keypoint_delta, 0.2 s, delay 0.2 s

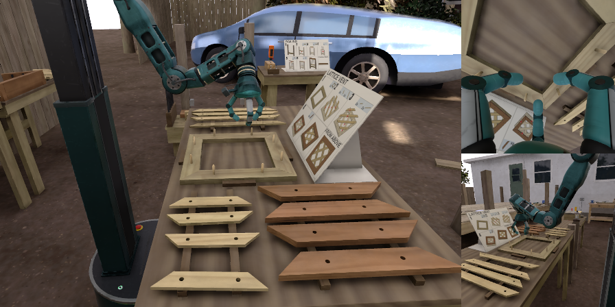R 53 356 976, 0 100 0, -11 0 99, 56, tips 0 -36 142, 31 18 141, -32 18 141. Base. Camera 1321, -1 45 90, 100 1 0

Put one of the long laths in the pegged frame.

R479498420500501495500501504t500499500i500500500m500500500 B500500500
